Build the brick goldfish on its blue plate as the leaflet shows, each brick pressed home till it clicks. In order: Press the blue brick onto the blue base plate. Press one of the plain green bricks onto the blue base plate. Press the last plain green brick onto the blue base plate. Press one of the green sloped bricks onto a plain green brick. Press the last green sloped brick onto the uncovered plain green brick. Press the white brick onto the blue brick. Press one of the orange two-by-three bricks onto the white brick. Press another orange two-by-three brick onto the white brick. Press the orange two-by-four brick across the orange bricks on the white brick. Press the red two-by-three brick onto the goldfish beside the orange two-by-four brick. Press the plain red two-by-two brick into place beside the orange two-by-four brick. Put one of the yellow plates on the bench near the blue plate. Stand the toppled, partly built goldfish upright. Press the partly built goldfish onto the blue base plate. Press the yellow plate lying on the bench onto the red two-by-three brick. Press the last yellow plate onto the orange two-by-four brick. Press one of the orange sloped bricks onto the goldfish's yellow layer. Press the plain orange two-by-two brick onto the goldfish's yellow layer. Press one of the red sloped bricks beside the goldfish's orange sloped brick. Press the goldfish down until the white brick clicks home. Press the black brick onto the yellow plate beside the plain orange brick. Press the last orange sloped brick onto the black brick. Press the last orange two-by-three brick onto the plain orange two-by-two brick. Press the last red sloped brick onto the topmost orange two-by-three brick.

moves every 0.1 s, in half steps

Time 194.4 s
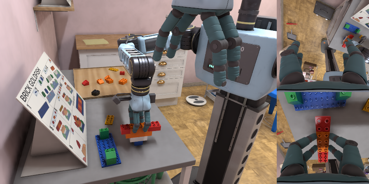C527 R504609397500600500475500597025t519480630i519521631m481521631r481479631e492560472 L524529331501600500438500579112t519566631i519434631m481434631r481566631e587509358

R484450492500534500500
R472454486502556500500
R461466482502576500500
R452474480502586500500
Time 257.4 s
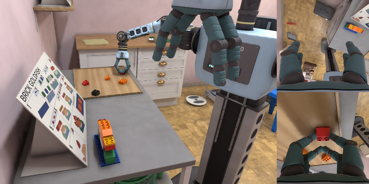C527 R477622559500596470600500499025t519480630i519521631m481505625r481495625e546544553 L524529332501600500438500579112t519566631i519434631m481434631r481566631e587509358

hold
Rr500514492
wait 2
R504472493e511500502
R504446481500498500500
R507422441500496500500
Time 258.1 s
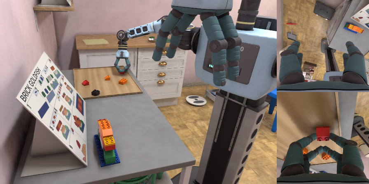C527 R477619558500596471600500499025t519480630i519521631m481506626r481495626e548544554 L524529332501600500438500579112t519566631i519434631m481434631r481566631e587509358

R507412398500494500500
R509416356500492500500
R508426332500490500500e516474498
R509438319498490500500e501484498
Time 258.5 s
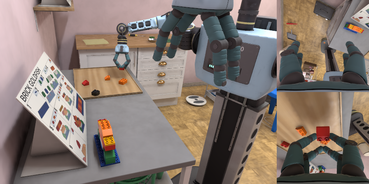C527 R477607540500596472600501503025t519480630i519521631m481506626r481495626e552539554 L524529332501600500438500579112t519566631i519434631m481434631r481566631e587510358

R511446312498490499500e485492497
R511454310498490499500e466496496
R512458308498490499500e445502492
R512464306498490499500
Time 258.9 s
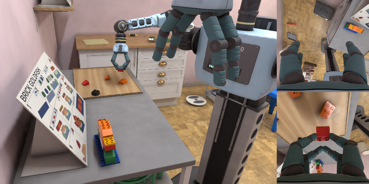C527 R478599512502596472600500508025t519480630i519521631m481506626r481495626e549537553 L524529332501600500438501579112t519566631i519434631m481434631r481566631e586510358

R511466304498490500500
R511470304498490500500
R511472304498490500500
R511476304498490499500
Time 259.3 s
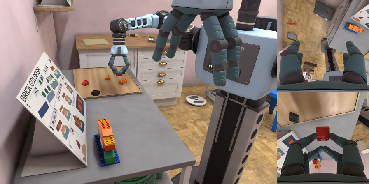C527 R479594482503596473599500513025t519480630i519521631m481506626r481495626e533539549 L524529332501600500438501579112t519566631i519434631m481434631r481566631e587509358

R511478304496490501500
R511480302496490501500
R513480302496490501500
R513482302498490500500e366560357
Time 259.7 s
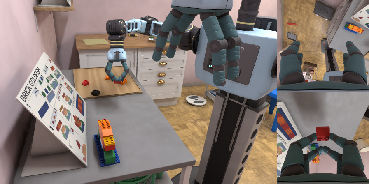C527 R480591453505596472598500518025t519480630i519521631m481506626r481495626e511547536 L524529332501600500438501579112t519566631i519434631m481434631r481566631e587509358

R513484302498490500500e381548337
R513486302498490500500t500521492i500466483m500485492r500514492
R512488300499490502500
R512492300499490502500
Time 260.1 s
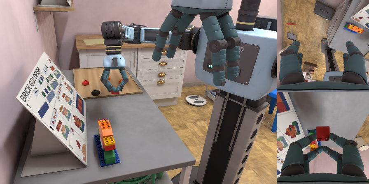C527 R481589423507596472597499524025t519480630i519521631m481506626r481495626e494554510 L524529332501600500438501579112t519566631i519434631m481434631r481566631e587509358

R513496302499490502500
R513500302499490502500
R514506306499492502500
R515512318499492502500
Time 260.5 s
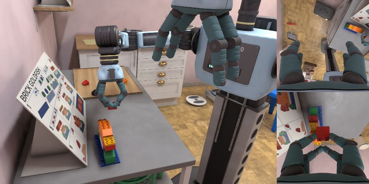C527 R482589392509596473596499529025t519480630i519521631m481506626r481495626e490555481 L524529331501600500438501579112t519566631i519434631m481434631r481566631e587509358

R513520337497492503500
R511528374
R508532414
R505526452
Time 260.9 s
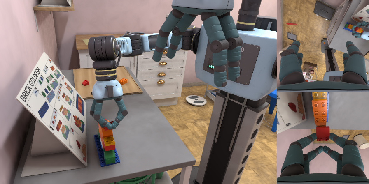C527 R483593371510596473595499533025t519480630i519521631m481506626r481495626e495554459 L524529331500600500438500579112t519566631i519434631m481434631r481566631e587509358

hold
R502506491499500502500
hold
hold
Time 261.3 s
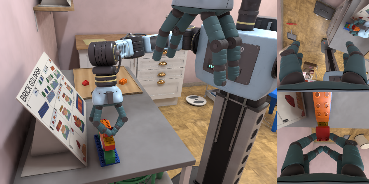C527 R483595368509596473595500533025t519480630i519521631m481506626r481495626e496554456 L524529331501600500438500579112t519566631i519434631m481434631r481566631e587509358

hold
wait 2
R501500504
hold
hold
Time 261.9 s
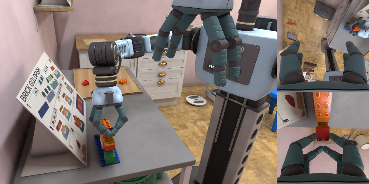C527 R483595368509596473595500533025t519480630i519521631m481506626r481495626e496554457 L524529331501600500438500579112t519566631i519434631m481434631r481566631e587509358

R503498503
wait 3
R502504501499498496500
R500512502496498493500
R502520501
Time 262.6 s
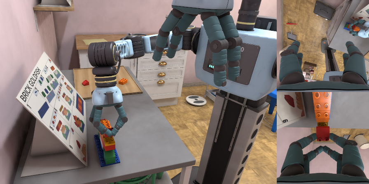C527 R483595368511595472594499533025t519480630i519521631m481506626r481495626e496555457 L524529331500600500438500579112t519566631i519434631m481434631r481566631e587509358

R501526504
R501526504500498498500
R503524503
R502518501
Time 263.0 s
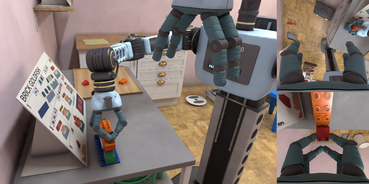C527 R483599368513595472594497534025t519480630i519521631m481506626r481495626e496557457 L524529331501600500438500579112t519566631i519434631m481434631r481566631e587509358

R502512501500500500500
hold
hold
hold
R500496502
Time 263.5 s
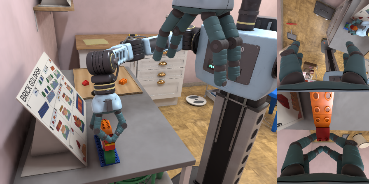C527 R483601368513595472594497534025t519480630i519521631m481506626r481495626e496558457 L524529331500600500438500579112t519566631i519434631m481434631r481566631e587509358

R500490502
hold
R502492501498500499500
R502498501
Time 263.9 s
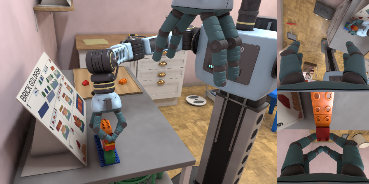C527 R483600368513595471594497534025t519480630i519521631m481506626r481495626e496557457 L524529331501600500438500579112t519566631i519434631m481434631r481566631e587509358

R502502501
R502506501i500466482
R502506501
hold
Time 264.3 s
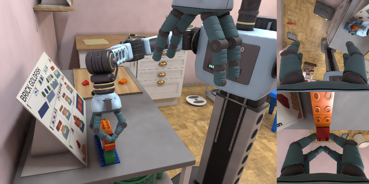C527 R483601368514595471594497534025t519480630i519521631m481506626r481495626e496558458 L524529331501600500438500579112t519566631i519434631m481434631r481566631e587509358

R502502501
hold
hold
R500496502
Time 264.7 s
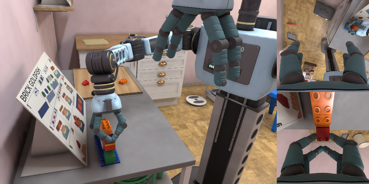C527 R483601368513595471594497534025t519480630i519521631m481506626r481495626e496558458 L524529331500600500438500579112t519566631i519434631m481434631r481566631e587509358

R500490502
R500490502498502500500
R503490503496502499500
R503496503
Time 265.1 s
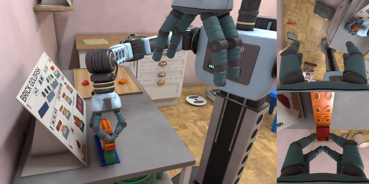C527 R483600368513595470594497533025t519480630i519521631m481506626r481495626e496558458 L524529331501600500438500579112t519566631i519434631m481434631r481566631e587509358

R503502503
R502506501
R502508501
hold
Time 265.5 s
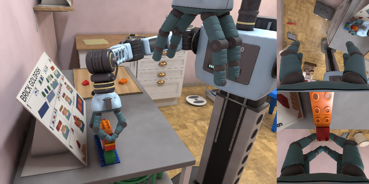C527 R483600368514594469594497533025t519480630i519521631m481506626r481495626e495558459 L524529331501600500438500579112t519566631i519434631m481434631r481566631e587509358

hold
hold
R500494502
R500490502
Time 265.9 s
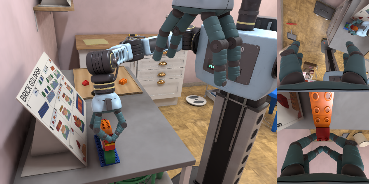C527 R483601368514594469594497533025t519480630i519521631m481506626r481495626e495558459 L524529331500600500438500579112t519566631i519434631m481434631r481566631e587509358

hold
hold
R502498501
R502502501
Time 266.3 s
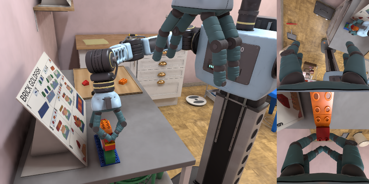C527 R483600368514594469594497533025t519480630i519521631m481506626r481495626e495558459 L524529331501600500438500579112t519566631i519434631m481434631r481566631e587509358

R502506501
R502508501
hold
hold
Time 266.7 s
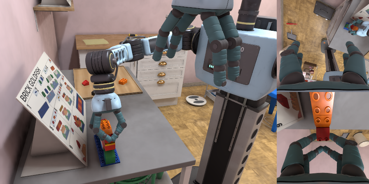C527 R483601368514594469594497533025t519480630i519521631m481506626r481495626e495558459 L524529331501600500438500579112t519566631i519434631m481434631r481566631e587509358

hold
R503500503499500504500
R503502505498500509500
R506504507496500517500
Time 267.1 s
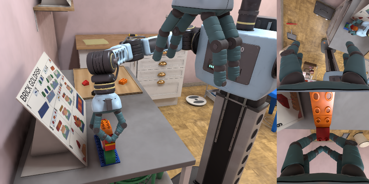C527 R483601368512594469594499533025t519480630i519521631m481506626r481495626e495559459 L524529331501600500438500579112t519566631i519434631m481434631r481566631e587509358

R508506508491500525500t500520493i500465481
R510506508491500525500
R506504507494500518500
R499504504501500498500
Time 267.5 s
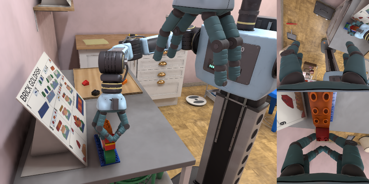C527 R484601369501594465594512533025t519479631i519520630m481506626r481495626e494559464 L524529331500600500438500579112t519566631i519434631m481434631r481566631e587509358

R492506502509500477500
R487506499514500462500
R487506499514500456500
R492504500510500465500
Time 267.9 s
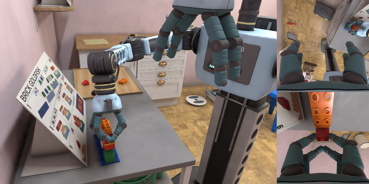C527 R483602369514594471594496533025t518479631i519520630m481506626r481495626e496558458 L524529331500600500438500579112t519566631i519434631m481434631r481566631e587509358

R496504501506500482500
R503504505497500507500
R508504508490500527500
R511504510489500531500
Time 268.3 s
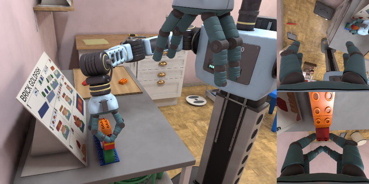C527 R482602369517594471594493533025t518479631i519520630m481506626r481495626e496558458 L524529331500600500438500579112t519566631i519434631m481434631r481566631e587509358

R508504508489500525500t500522492i500467483
R503504503499500502500
R496502501504500483500
R496502499507500478500
